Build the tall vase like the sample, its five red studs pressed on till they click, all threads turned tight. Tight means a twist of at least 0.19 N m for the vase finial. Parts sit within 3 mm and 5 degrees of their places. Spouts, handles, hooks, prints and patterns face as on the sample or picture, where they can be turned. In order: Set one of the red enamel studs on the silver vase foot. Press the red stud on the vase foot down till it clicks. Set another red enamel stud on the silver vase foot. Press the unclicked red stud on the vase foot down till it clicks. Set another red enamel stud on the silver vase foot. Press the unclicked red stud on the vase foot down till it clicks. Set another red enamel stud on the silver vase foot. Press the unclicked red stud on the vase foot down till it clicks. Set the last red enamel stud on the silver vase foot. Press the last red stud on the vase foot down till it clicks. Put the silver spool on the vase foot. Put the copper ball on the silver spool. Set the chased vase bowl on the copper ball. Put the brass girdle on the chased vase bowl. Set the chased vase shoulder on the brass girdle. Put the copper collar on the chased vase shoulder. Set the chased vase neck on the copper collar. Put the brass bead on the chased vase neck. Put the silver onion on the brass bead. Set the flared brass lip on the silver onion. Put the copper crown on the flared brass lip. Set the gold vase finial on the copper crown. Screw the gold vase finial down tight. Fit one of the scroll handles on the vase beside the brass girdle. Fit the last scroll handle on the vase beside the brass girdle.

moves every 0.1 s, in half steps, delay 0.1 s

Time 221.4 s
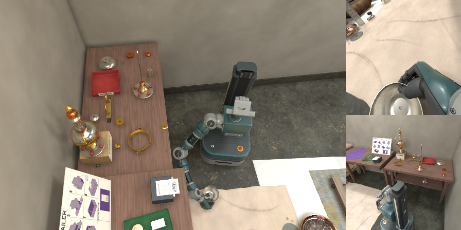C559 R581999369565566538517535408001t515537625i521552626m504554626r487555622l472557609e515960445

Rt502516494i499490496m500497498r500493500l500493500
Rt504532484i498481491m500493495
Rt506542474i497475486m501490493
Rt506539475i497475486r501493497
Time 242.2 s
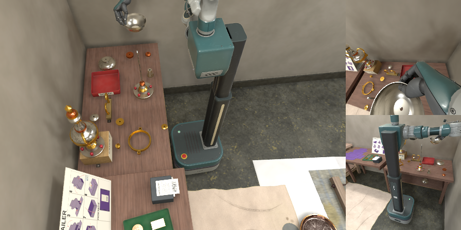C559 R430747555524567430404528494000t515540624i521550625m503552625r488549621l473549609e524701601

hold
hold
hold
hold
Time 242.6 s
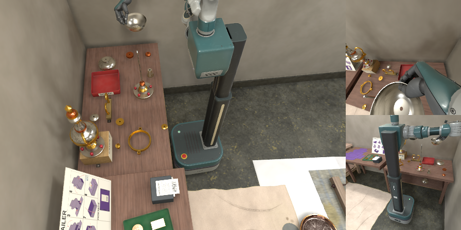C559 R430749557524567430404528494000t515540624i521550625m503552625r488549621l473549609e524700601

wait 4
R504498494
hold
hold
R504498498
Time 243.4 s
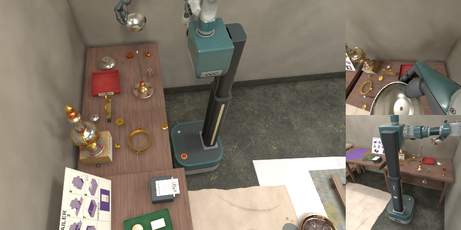C559 R430749556524567430404528495000t515540624i521550625m503552625r488549621l473549609e524700601

hold
R504498494
R505498478
R507498457
R509500443
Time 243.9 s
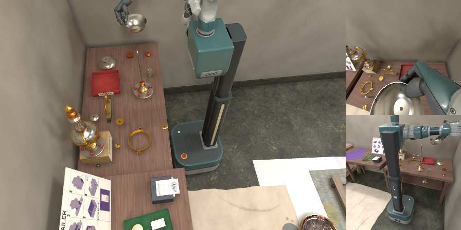C559 R431749554524567430404528494000t515540624i521550625m503552625r488549621l473549609e524700601

R508500437500500498500
R506500436
R506500436
R508500435
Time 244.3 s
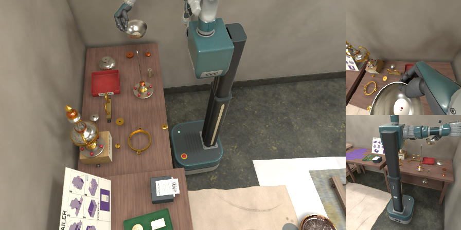C559 R432749539524567430404529494000t515540624i521550625m503552625r488549621l473549609e522701601

R508500435
R508500437
R508500437500498498500
R508500435
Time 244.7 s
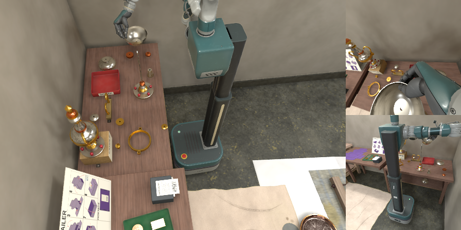C559 R433749526525567430405529494000t515540624i521550625m503552625r488549621l473549609e518703600

R508502437
R507504449
R506506464
R505510480
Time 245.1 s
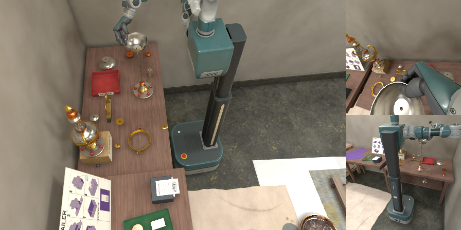C559 R434751515525567430405529494000t515540624i521550625m503552625r488549621l473549609e513707600

R504514492
R504510498
hold
hold
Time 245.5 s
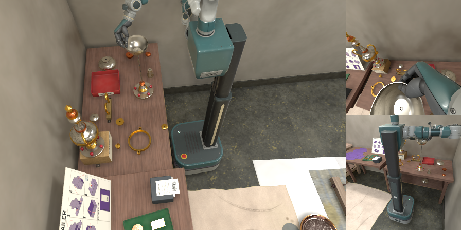C559 R435753515525567430405529494000t515540624i521550625m503552625r488549621l473549609e512708600

R502498498
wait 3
R502522498
R502548498
R502570498
R502580498
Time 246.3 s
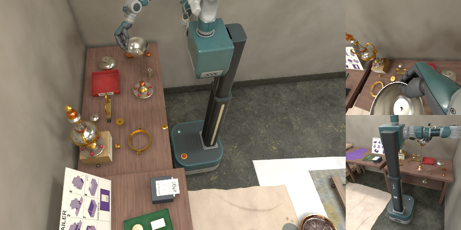C559 R434760515525567430405529494000t515540624i521550625m503552625r488549621l473549609e511709600

R504588498
R504588498502500500500
R504588498
R504588498
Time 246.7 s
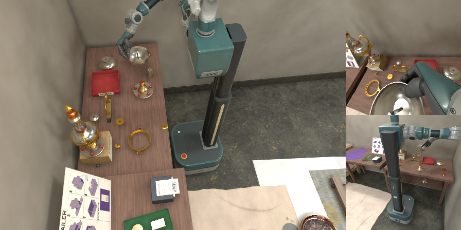C559 R434778515526567430405530493000t515540624i521550625m503552625r488549621l473549609e507715599

R504586498
R502586496
R502588496e475540487
R504588498e475540485
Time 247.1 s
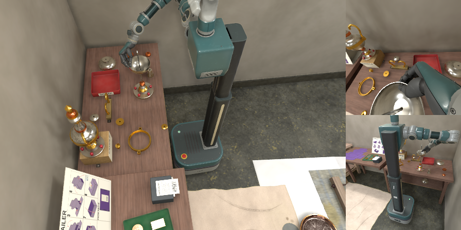C559 R434795514526567430405530493000t515540624i521550625m503552625r488549621l473549609e504721598

R502584498e479542485
R504582498e483544485
R504566498
R502550498t507537480
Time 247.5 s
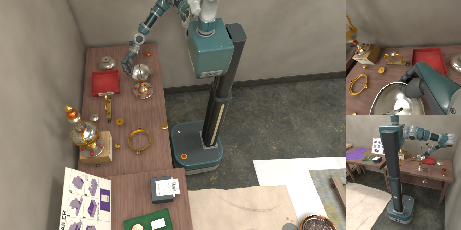C559 R435816514526567430405530493000t515540624i521550625m503552625r488549621l473549609e498732594

R502532498
R502520498
R502508498
hold
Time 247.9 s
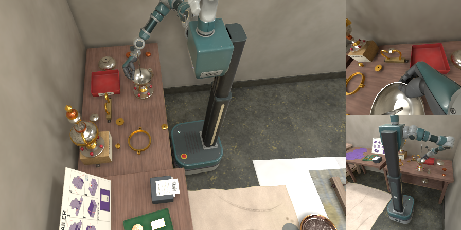C559 R434823514526567430405530493000t515540624i521550625m503552625r488549621l473549609e498736592

R502498498
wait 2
Rt504520492i498484492m501497499r500498499
Rt499500500i500499500m500499500r500500501
Rt500499500i500501500m500501500r500501500l500501500
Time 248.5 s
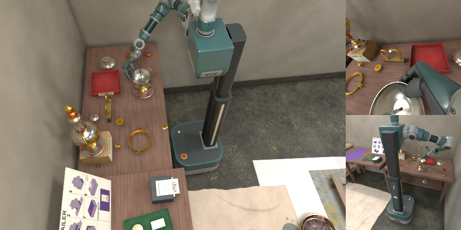C559 R434823514526567430405530493000t515539624i522551626m504552625r488549622l473549609e498736592

Rt500499500i499501500m500502500r500502500l500502500
Rt500499499i499502499m500503499r500503500l500503500
Rt500498499i499502499r500503500l500504500
Rt500492500i500514500m500509500r500511500l500510500
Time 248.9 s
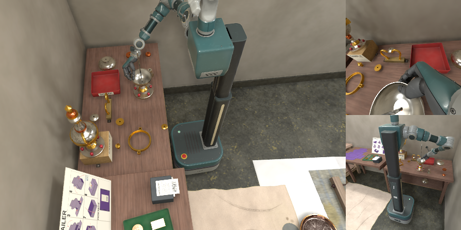C559 R434823514526567430405530493003t515536624i521553625m504555625r488552622l473552609e498736592

Rt500488500i500514500m500511501r500516500l499516500
Rt500492500i500511500r500513500l500511500
Rt500497500l500508500
Rl500504500
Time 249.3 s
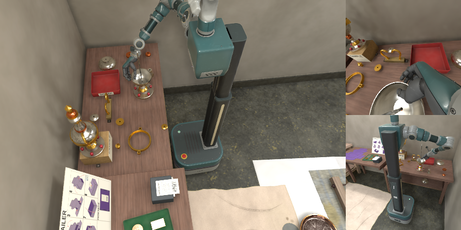C559 R434823514526567430405530493024t515527624i521567625m504566626r488566622l472566609e498736592

hold
R500492504
R495478516
R490464531
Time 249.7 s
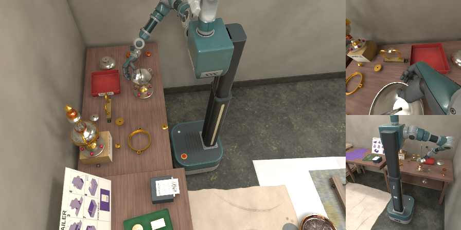C559 R434821516526567430405530493024t515527624i521567625m504566626r488567622l472568609e499735593

R487454543
R487454543
R488462535
R493476520
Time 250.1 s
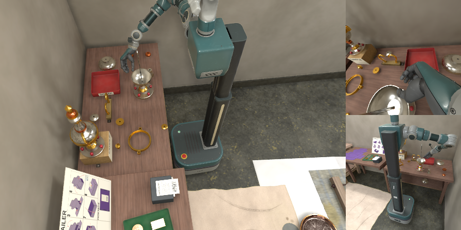C559 R431812525526567430405530493024t515527624i521567625m504566626r488567622l472568609e502728596

R498488506
hold
R502498498
hold
